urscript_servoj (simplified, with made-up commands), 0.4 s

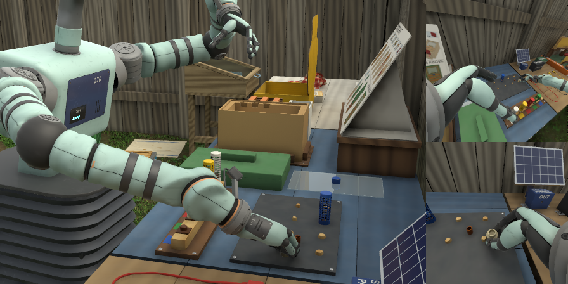R joints 79 63 -79 67 103 -23 56, 720 -276 870, 21 63 -75, 95 -32 0, 11, tips 13 22 105, 13 54 105, 5 37 61. L joints 86 71 -31 116 116 -80 113, 481 87 1185, -9 -78 -62, -99 2 13, 81, tips 13 10 103, 18 -89 104, 3 -89 105. Torso joints 186. Base. Camera 926 -1178 1351, -35 89 -29, 93 36 0
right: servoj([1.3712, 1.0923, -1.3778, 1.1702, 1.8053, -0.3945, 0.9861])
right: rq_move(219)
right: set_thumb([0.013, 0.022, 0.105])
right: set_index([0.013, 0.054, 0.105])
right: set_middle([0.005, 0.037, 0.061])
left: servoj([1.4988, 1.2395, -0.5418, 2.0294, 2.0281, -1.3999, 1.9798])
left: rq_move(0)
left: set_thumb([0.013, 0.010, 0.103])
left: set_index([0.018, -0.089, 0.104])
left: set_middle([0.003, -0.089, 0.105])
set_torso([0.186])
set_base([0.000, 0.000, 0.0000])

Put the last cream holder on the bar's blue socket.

right: servoj([1.4503, 1.2440, -1.5030, 1.4327, 1.3602, -0.3677, 1.5540])
right: rq_move(255)
right: set_thumb([0.013, 0.028, 0.103])
right: set_index([0.014, 0.049, 0.104])
right: set_middle([0.005, 0.037, 0.057])
left: servoj([1.5001, 1.2406, -0.5416, 2.0319, 2.0283, -1.4002, 1.9823])
set_base([0.000, 0.000, -0.0004])
